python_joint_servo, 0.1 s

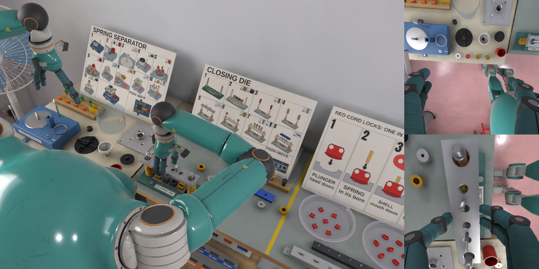R joints 82 34 -67 108 -101 95 89, 376 -17 901, -1 -1 -100, -100 0 1, 41, tips 0 -39 145, 12 19 147, -12 19 147. L joints 96 101 -56 126 -61 100 -38, 309 320 1128, 0 0 -100, 0 -100 0, 126, tips 0 75 145, 12 -74 147, -12 -74 147. Torso joints 476. Base. Camera -232 -458 1794, 63 33 -70, 49 -87 3
right.servo_j([1.432, 0.590, -1.175, 1.888, -1.761, 1.659, 1.555])
right.gripper.move(0.041)
right.move_thumb(0.000, -0.039, 0.145)
right.move_index(0.012, 0.019, 0.147)
right.move_middle(-0.012, 0.019, 0.147)
left.servo_j([1.667, 1.770, -0.981, 2.204, -1.057, 1.754, -0.660])
left.gripper.move(0.126)
left.move_thumb(0.000, 0.075, 0.145)
left.move_index(0.012, -0.074, 0.147)
left.move_middle(-0.012, -0.074, 0.147)
torso.move(0.476)
base.move(0.000, 0.000, 0.000)

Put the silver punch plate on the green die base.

right.servo_j([1.431, 0.590, -1.176, 1.888, -1.762, 1.658, 1.556])
right.gripper.move(0.047)
right.move_thumb(0.000, -0.042, 0.145)
right.move_index(0.012, 0.023, 0.147)
right.move_middle(-0.012, 0.023, 0.147)
left.servo_j([1.668, 1.770, -0.980, 2.204, -1.056, 1.755, -0.660])
